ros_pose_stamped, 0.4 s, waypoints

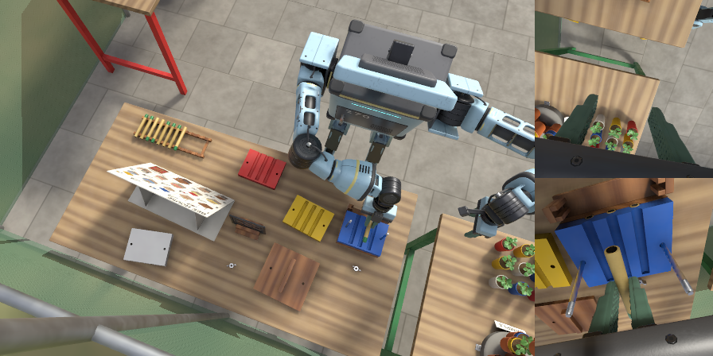R 455 121 155, 35 -1 -94, 1 100 -1, 14. L 399 400 324, 1 -1 -100, -100 -1 -1, 62. Base. Camera 859 -90 1540, -30 -14 -94, -34 94 -3
right_pose: {position: {x: 0.4550, y: 0.1208, z: 0.1549}, orientation: {x: 0.005, y: 0.984, z: -0.006, w: 0.175}}
right_gripper: {position: 0.0137}
left_pose: {position: {x: 0.3990, y: 0.3997, z: 0.3242}, orientation: {x: -0.709, y: 0.705, z: -0.006, w: 0.001}}
left_gripper: {position: 0.0616}
base: {forward: 0.0000, left: 0.0000, turn_left: 0.000}

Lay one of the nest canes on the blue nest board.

right_pose: {position: {x: 0.4553, y: 0.1209, z: 0.1181}, orientation: {x: 0.006, y: 0.984, z: -0.005, w: 0.176}}
right_gripper: {position: 0.0000}
left_pose: {position: {x: 0.3991, y: 0.4002, z: 0.3245}, orientation: {x: -0.709, y: 0.705, z: -0.006, w: 0.002}}
base: {forward: 0.0001, left: -0.0002, turn_left: 0.000}
